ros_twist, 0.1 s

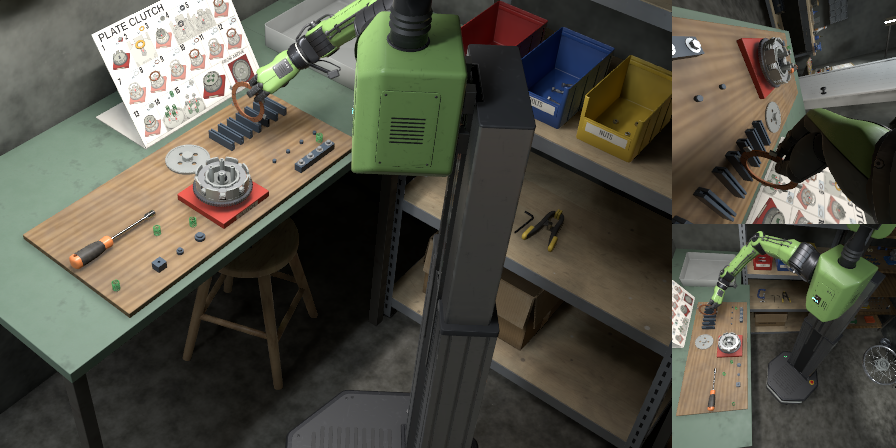R 351 -580 977, 53 -38 -75, 60 80 1, 0, tips 15 39 124, 23 52 126, 5 52 125, -10 41 57. Base. Camera 166 1281 2317, -1 -73 -69, -100 -2 4

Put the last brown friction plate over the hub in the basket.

twist: {linear: {x: 0.011, y: 0.000, z: 0.027}, angular: {x: 0.14, y: 0.16, z: -0.07}}
gripper: {position: 0.000}
thumb: {thumb_x: 0.000, thumb_y: 0.000, thumb_z: 0.000}
index: {index_x: 0.000, index_y: 0.000, index_z: 0.000}
middle: {middle_x: 0.000, middle_y: 0.000, middle_z: 0.000}
ring: {ring_x: 0.000, ring_y: 0.000, ring_z: 0.000}
cmd_vel: {linear: {x: 0.000, y: 0.000}, angular: {z: 0.00}}
